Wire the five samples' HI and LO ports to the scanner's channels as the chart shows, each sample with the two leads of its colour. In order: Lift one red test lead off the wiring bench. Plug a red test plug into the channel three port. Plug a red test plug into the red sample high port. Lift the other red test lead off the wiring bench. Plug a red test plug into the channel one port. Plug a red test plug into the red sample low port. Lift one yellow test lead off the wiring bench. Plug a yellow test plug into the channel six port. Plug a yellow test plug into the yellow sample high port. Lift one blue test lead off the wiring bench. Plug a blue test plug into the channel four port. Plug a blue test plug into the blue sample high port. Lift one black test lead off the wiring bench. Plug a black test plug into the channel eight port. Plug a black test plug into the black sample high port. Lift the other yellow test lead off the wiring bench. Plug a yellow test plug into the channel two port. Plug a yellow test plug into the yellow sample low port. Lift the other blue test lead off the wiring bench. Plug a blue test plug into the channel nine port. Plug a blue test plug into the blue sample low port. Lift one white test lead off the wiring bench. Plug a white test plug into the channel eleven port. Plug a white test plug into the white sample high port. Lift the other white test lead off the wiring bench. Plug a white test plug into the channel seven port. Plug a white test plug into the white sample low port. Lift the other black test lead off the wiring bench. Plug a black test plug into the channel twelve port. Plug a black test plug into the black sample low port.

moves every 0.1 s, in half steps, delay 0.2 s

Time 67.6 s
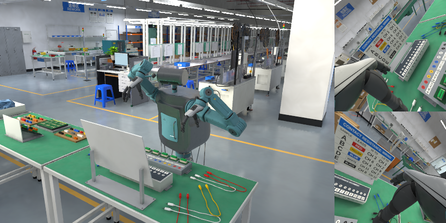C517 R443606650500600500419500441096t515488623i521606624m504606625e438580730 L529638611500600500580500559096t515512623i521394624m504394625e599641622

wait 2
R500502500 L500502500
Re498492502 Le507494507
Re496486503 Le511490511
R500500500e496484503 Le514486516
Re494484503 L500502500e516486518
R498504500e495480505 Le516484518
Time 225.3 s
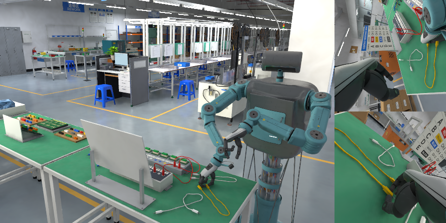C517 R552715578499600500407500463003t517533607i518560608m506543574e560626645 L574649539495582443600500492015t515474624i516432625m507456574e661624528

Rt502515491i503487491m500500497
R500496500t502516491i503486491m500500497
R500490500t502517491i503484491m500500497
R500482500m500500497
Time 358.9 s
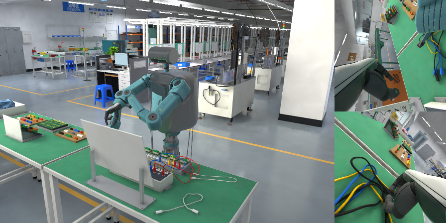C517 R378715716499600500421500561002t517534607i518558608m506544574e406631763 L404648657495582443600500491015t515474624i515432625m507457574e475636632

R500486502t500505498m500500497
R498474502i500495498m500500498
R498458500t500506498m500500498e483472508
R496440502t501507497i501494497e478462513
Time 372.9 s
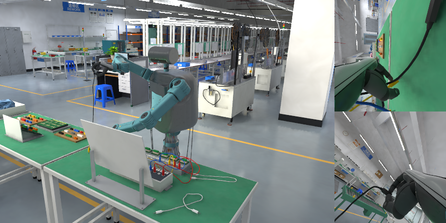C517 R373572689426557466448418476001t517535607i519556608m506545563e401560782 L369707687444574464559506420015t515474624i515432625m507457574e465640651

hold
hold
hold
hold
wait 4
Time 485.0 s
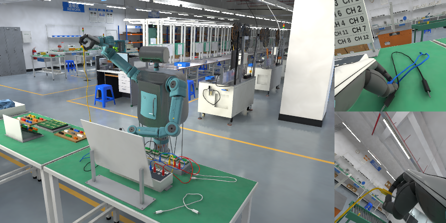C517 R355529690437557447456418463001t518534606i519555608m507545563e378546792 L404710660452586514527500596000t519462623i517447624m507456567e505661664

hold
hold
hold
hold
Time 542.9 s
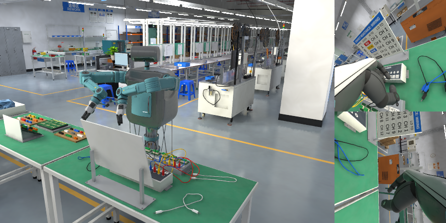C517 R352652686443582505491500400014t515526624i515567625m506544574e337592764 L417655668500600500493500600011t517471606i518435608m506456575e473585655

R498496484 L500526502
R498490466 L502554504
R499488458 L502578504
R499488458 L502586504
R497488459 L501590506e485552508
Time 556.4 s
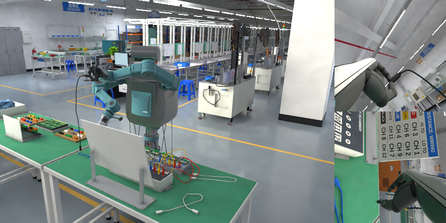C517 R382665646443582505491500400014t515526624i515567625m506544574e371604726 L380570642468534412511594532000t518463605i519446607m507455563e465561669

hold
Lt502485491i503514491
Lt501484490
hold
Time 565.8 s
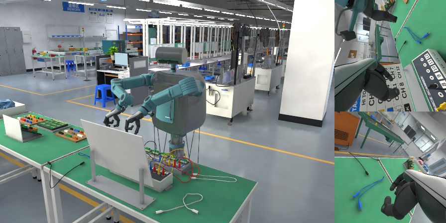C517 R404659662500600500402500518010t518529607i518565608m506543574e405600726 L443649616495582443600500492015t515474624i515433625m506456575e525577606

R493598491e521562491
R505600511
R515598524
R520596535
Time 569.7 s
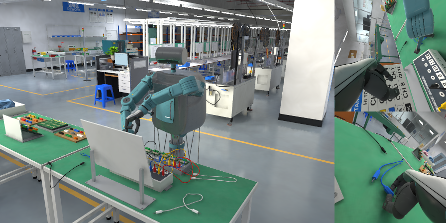C517 R404715662500600500403500525000t518536604i520557606m506543572e425633720 L443648616495582443600500492015t515474624i515433625m506456575e525576607

R500478500t503515493i503484492m500500497
R500468500t503515492i503484490m500500497
R498450500m500500497
R498434500
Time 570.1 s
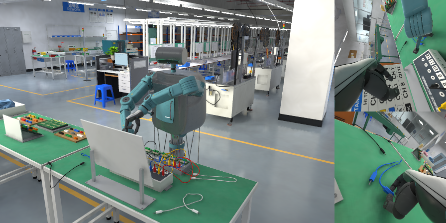C517 R405713662500600500403500525000t517537605i519557607m506544568e423632720 L443648616495582443600500492015t515474624i515433625m506456575e525576607

R496414498500494504500i503484489m500500497
R494402497499488506500
R492396497501484508500
R490396499501482510500t504515492m500501499
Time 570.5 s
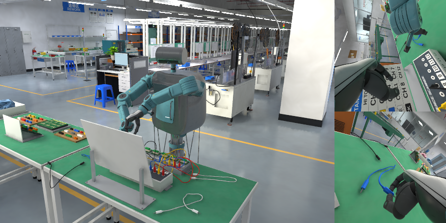C517 R404702661499600500403500524000t517537605i519557608m506544565e416626723 L442648616495582443600500492015t515474624i515433625m506456575e525576607

R488398499501480512500
R486398496501480510500e470438514
R484396496501480510500e472432515
R484396496499480510500
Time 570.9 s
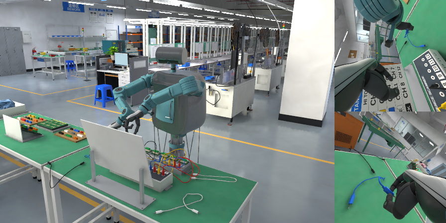C517 R402677661491600498401492510000t517537605i519557607m506544563e408615727 L443649616495582443600500492015t515474624i515433625m506456575e525576607

R484398496499482510500
R484398496499482510500
R483398494501480510500e486438518
R482398496501480510500e490436517
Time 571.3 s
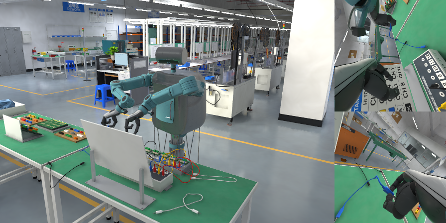C517 R398655660484599496401484496000t517537605i519557607m506545563e403602730 L442649616495582443600500492015t515474624i515433625m506456575e525576607

R484396496499480510500e492442519
R484396496499480512500e493442523
R484398496499478512500
R484396496499478512500
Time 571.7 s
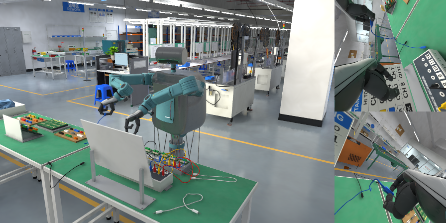C517 R394633659478597493404477482000t517537605i519557607m506545563e400589734 L443648616495582443600500492015t515474624i515433625m506456575e525576607

R486398498498476514500
R488400499498474514500e498452532
R494418499499482510500e504456521
R498436500499494506500
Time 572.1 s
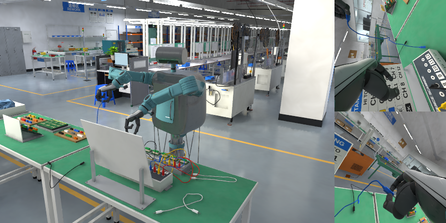C517 R391611658470595488411468467000t517537605i519557607m506545563e399579740 L443649616495582443600500492015t515474624i515433625m506456575e525576607

R500448498492500513500
R504450500487500525500 L500502502
R506454503484500532500 L497504524
R504454502484500534500 L490508549
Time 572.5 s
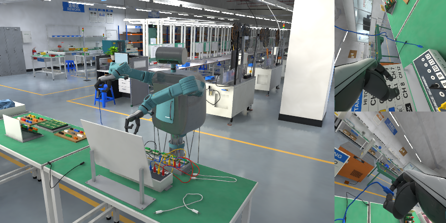C517 R390596658464592483417460461000t517537605i519557607m506545563e400571743 L443648616495582443600500492015t515474624i515433625m506456575e525576607

R504454502484500534500 L468514563
R502450502484500534500e508478503 L447520568e417512534
R502446502486500533500 L437522571e408512543
R502442502486500531500e506484503 L437522573e414518548
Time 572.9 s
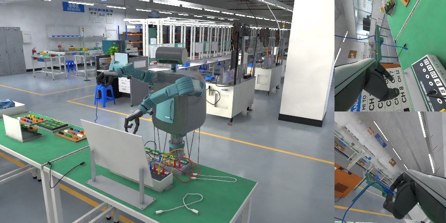C517 R390586658443578473430437467000t517537605i519557607m506545563e401568744 L440650624495582443600500492015t515474624i515433625m506456575e518577609

R504446500489500525500e508482501 L440524575e419524551
R502458500492500517500e508482501 L442524576e428540548
R500476500495500509500 L446524578e436550549
R500492500 L450526579
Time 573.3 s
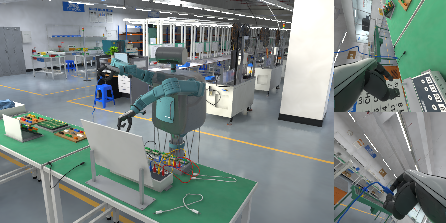C517 R390573658428561466445421474000t517537605i519557607m506545563e402564745 L426655639496582443600500492015t515474624i515433625m506456575e499581618

L452526581
L448526576e448542564
L437524553e463560552
L429520524e477568541
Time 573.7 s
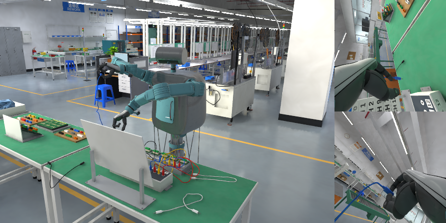C517 R390570658426557465448418476000t517537605i519557607m506545563e403563745 L415660656496582443600500492015t515474624i515433625m506456575e486590630

L438514494e489556525
L454506480e499538510
Rt504515493i504484488 L476502483e502520502
hold
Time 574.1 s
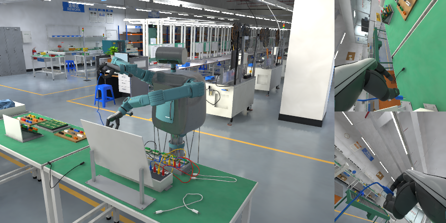C517 R390570658426557465448418476000t517537605i519557607m506545563e403563745 L402665662496582443600499492015t515474624i515433625m506456575e479602640

L498498498
hold
L500500498
hold
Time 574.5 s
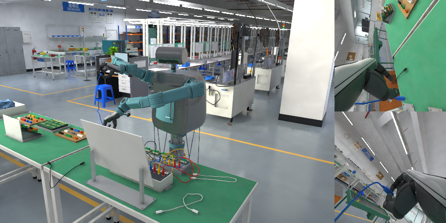C517 R390570658426557465448418476000t518536605i519556607m506545563e403563745 L399665660495582443600500492015t515474624i515433625m506456575e480605640

hold
hold
hold
hold
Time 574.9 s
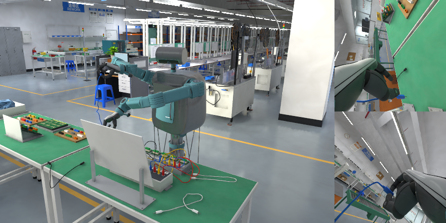C517 R390570658426557465448418476000t518536605i519556607m506545563e403563745 L399665660495582443600500492015t515474624i515433625m506456575e480605640

hold
hold
hold
hold
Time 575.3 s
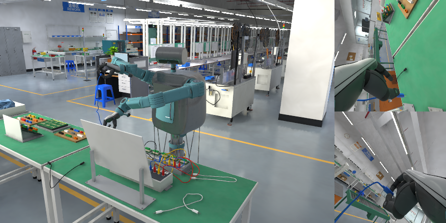C517 R390570658426557465448418476000t518536605i519556607m506545563e403563745 L399665660495582443600500492015t515474624i515433625m506456575e480605640

hold
hold
hold
hold
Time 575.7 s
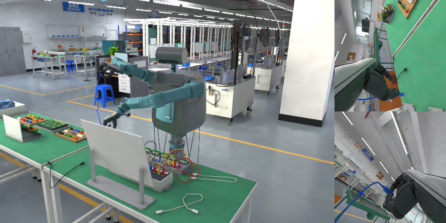C517 R390570658426557465448418476000t518536605i519556607m506545563e403563745 L399665660495582443600500492015t515474624i515433625m506456575e480605640

hold
hold
hold
hold
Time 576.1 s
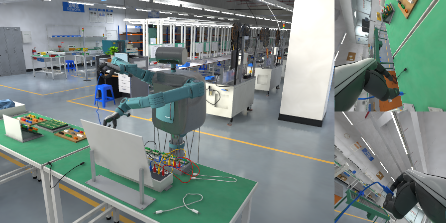C517 R390570658426557465448418476000t518536605i519556607m506545563e403563745 L399665660495582443600500492015t515474624i515433625m506456575e480605640

hold
hold
hold
hold
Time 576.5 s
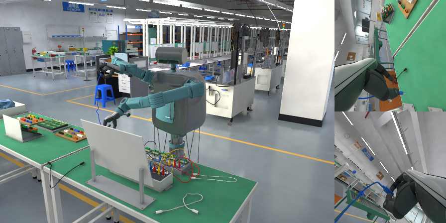C517 R390570658426557465448418476000t518536605i519556607m506545563e403563745 L399665660495582443600500492015t515474624i515433625m506456575e480605640

hold
hold
hold
hold
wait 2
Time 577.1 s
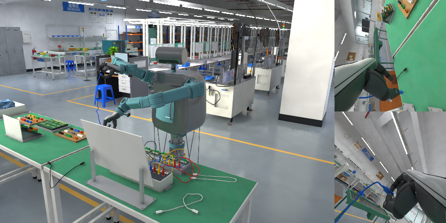C517 R390570658426557465448418476000t518536605i519556607m506545563e403563745 L399665660495582443600500492015t515474624i515433625m506456575e480605640

hold
hold
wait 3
L494510487497508496500e505514495
L487522472493516491500e509530493
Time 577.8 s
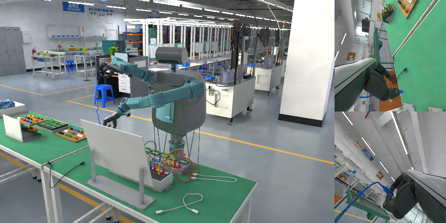C517 R390570658426557465448418476000t518536605i519556607m506545563e403563745 L399665660495582443600500492015t515474624i515433625m506456575e480605640

L485532460489524489500e513538490
L481534453488526486500e515538492
L480538447489522489500e515544496
L481540443491518493500e514544498
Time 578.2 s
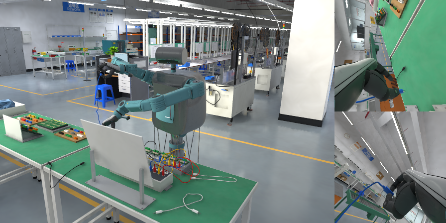C517 R390570658426557465448418476000t518536605i519556607m506545563e403563745 L397669655494580440598494482015t515474624i515433625m506456575e481610639

L486534448495510495500e512530499
L493524461
L496512479
hold
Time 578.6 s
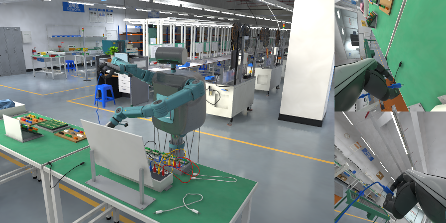C517 R390570658426557465448418476000t518536605i519556607m506545563e403563745 L393677643491576436594486470015t515474624i515433625m506456575e484618639

hold
hold
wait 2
Rt504514494i504484488 L498500502500500504500t500497500i500503500
Lt500495500i500505500
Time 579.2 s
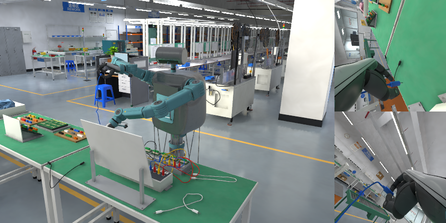C517 R390570658426557465448418476000t518536605i519556607m506545563e403563745 L393678641491576436594486470015t515474624i515433625m506456575e484618638

L500500502498502504500t500495500i500505500
Lt500495500i501505500
Rt502516492 L502502500500500500500t500496500i501505500
Lt500496500i501505500
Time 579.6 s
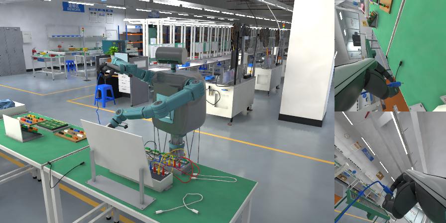C517 R390570658426557465448418476000t519535606i519556606m506545563e403563745 L392678641489575435595488470009t515470624i515437626m506456575e485619638

L500500500t499496500i500505500
Lt499495500i500505500
Lt501491497i501509497m500500498
Lt502482493i503518492m500500497
